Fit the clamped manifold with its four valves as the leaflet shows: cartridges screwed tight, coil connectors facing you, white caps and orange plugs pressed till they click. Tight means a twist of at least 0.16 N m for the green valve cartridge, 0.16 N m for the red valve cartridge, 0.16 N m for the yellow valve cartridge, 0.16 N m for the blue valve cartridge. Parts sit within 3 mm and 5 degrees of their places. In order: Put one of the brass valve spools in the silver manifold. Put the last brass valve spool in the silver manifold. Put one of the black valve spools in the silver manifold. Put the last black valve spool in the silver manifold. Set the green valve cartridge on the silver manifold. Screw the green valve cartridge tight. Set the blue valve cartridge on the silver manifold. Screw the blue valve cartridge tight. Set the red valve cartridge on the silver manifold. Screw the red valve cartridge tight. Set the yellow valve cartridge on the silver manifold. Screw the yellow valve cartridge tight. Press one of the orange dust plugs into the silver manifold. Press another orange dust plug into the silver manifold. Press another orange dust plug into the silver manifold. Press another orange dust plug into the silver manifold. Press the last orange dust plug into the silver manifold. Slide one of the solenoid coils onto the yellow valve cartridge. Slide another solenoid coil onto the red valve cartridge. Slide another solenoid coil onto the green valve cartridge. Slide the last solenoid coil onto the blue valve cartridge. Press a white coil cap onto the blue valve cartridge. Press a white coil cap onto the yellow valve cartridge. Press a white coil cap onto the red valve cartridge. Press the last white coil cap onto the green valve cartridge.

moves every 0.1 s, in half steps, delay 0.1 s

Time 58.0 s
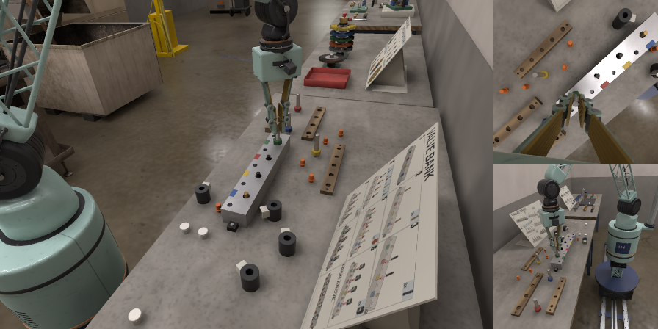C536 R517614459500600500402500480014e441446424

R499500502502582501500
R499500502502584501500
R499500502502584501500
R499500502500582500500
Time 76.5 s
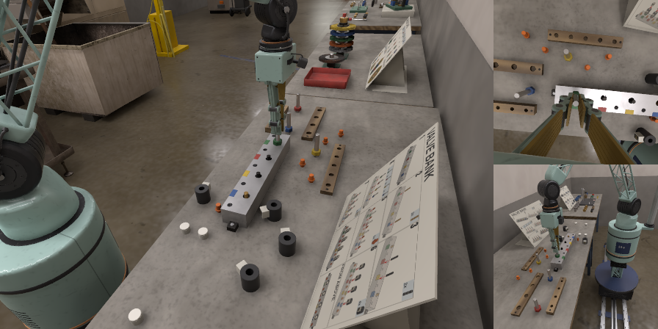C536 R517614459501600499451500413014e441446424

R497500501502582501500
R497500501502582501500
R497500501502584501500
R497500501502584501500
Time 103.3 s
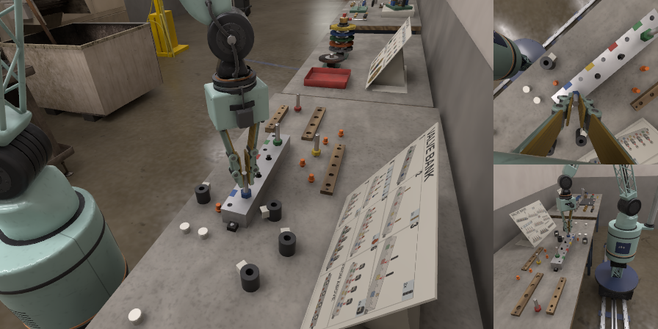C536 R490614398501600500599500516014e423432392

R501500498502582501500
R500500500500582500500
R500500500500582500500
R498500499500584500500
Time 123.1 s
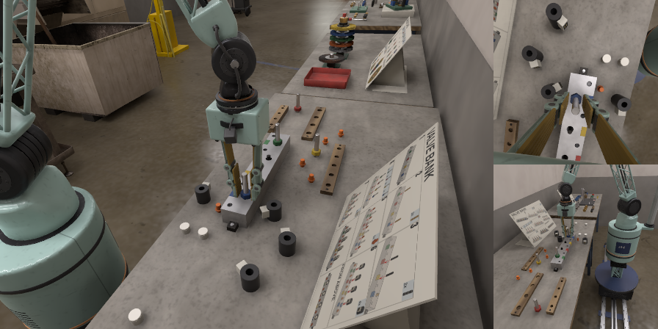C536 R490625398500600500407500536044e433437393

hold
R500498500
R500482500
R500460500
R500432500
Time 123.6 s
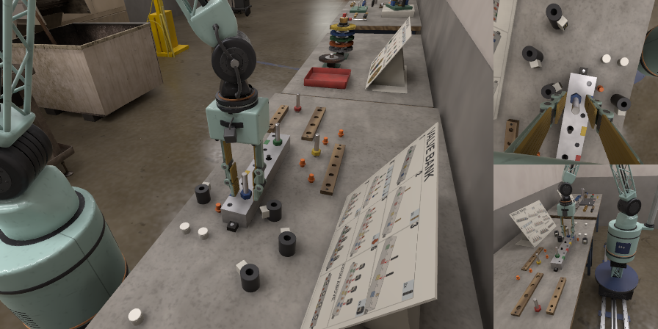C536 R490624398500600500407500536050e432436393

R500416500
R500414500
R500424500
R500448500
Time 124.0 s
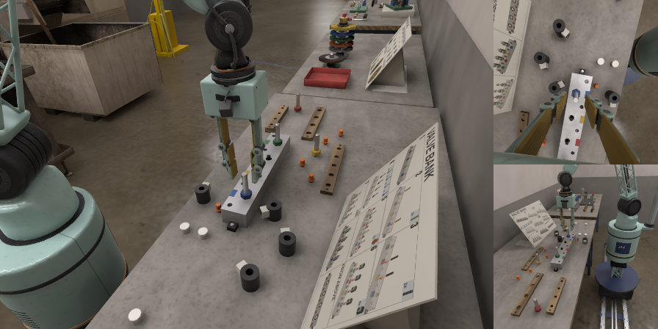C536 R490608398501600500407501536050e417430391

R500468500
hold
R502496501
R502500501
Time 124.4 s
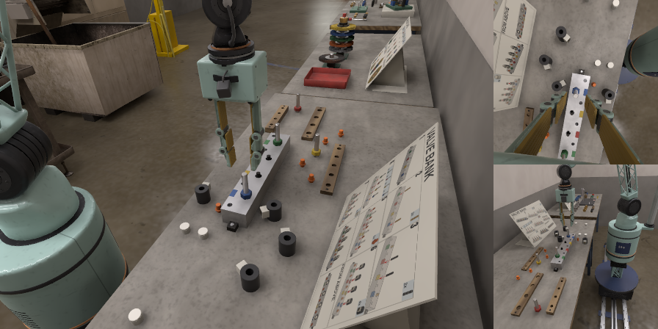C536 R490600398500600500407500536050e411428391

hold
hold
B503500500
B508500500
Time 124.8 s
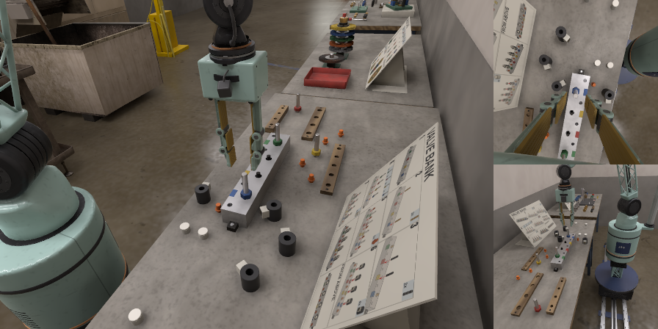C536 R490600398500600500407500536050e411428391

B515500500
B523500500
B530500500
B536501500
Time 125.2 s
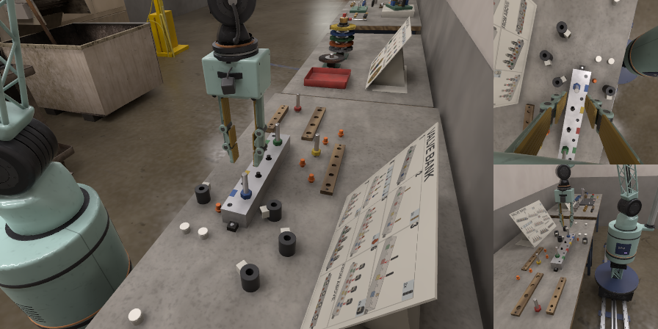C536 R492600403500600500407500536050e413428396

B541501500
B546500500
B551500500
B556501500
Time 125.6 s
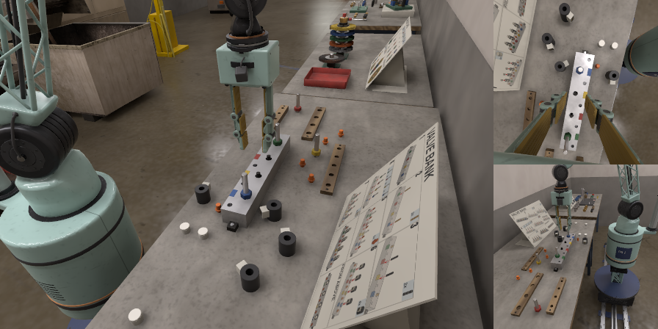C536 R499600418500600500407500536050e420428411

B560501500
B563501500
B566501500
B569501499
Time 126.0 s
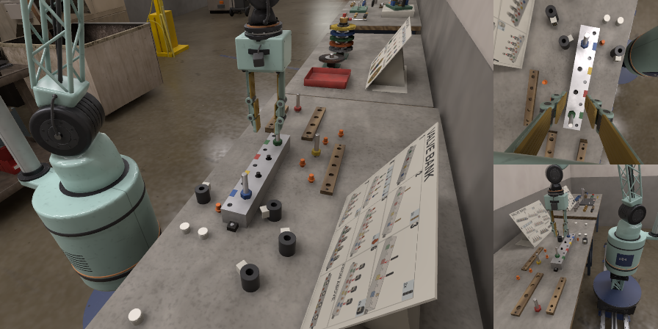C536 R509600441500600500407500536050e429428434

B571501499
B572501500
B572501500
B571501500
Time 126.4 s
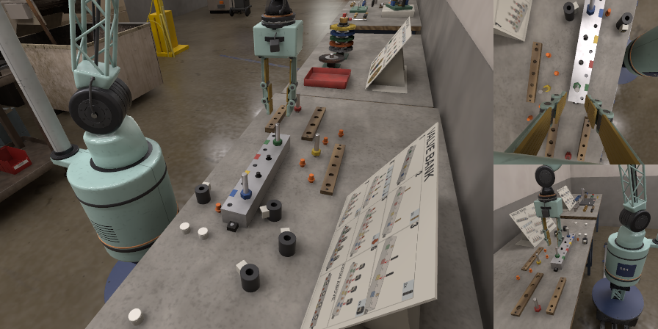C536 R520600468500600500407500536050e441428461

B570501500
B568501500
B567501500
B564501500
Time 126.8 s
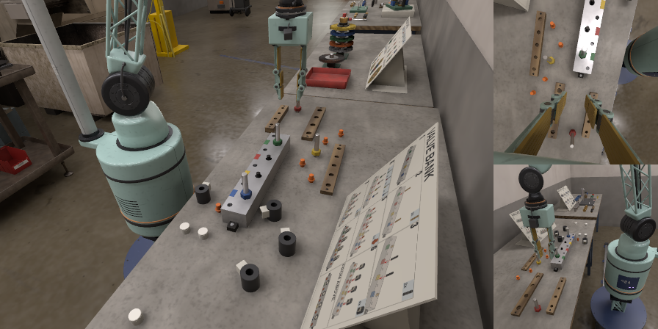C536 R532600495500600500407500536050e453428488

B560501500
B555501500
B551501500
B547501500
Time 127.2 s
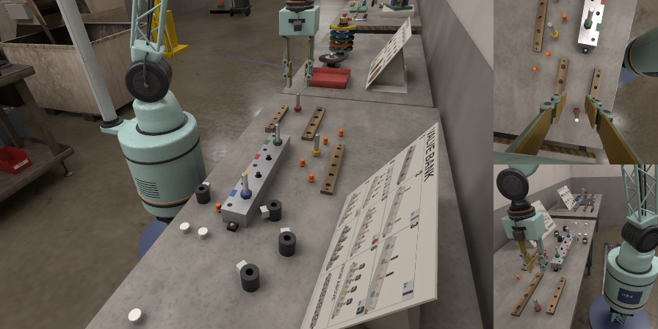C536 R543600520500600500407500536050e465428516

B541500500
B535500499
B528501500
B522501500
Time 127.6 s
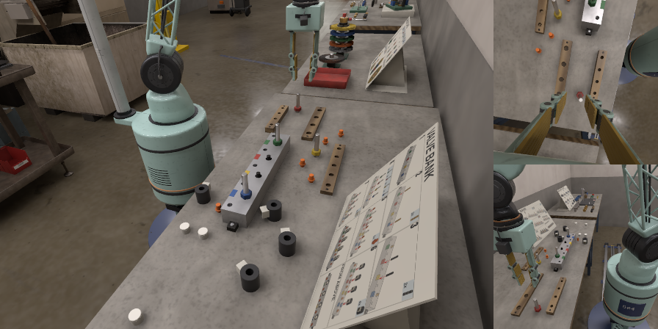C536 R549600534500600499407500536050e470428527

B516500500
B509500500
hold
hold
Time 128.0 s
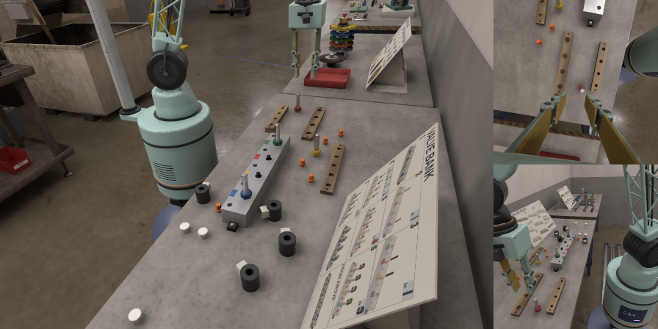C536 R552600541500600499407500536050e472428534

hold
hold
R492496498500490500488
R482494497500476500500
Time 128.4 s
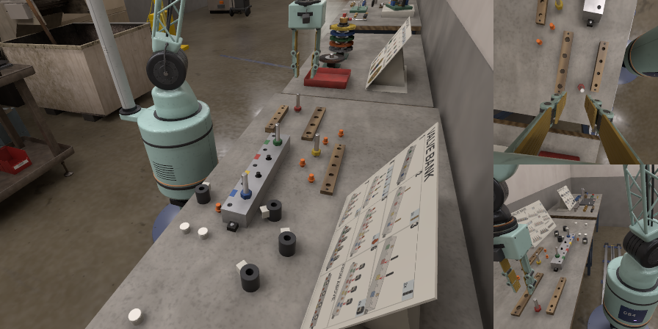C536 R551600541500600500407500536050e472428534

R476506497500460500500
R476526497500446500500
R482540497499438502500
R490542497499436502500
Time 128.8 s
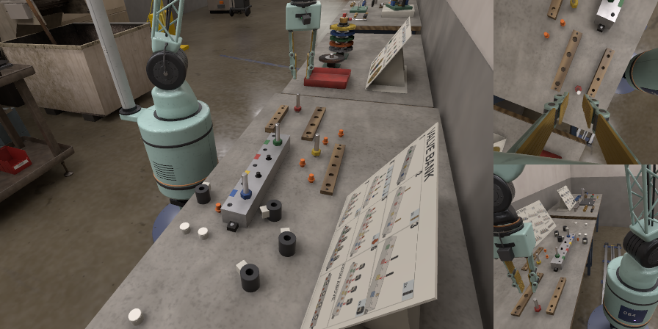C536 R547602540501600500400501510038e470427534

R496542499500442500500
R498536499500452500500
R496530499500468500500
R498522499500480500500
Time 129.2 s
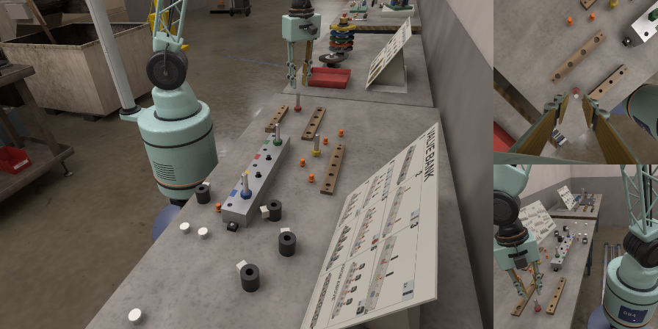C536 R546610540500600500405500468038e477429534

R500512500
hold
R500500500500500500500
hold
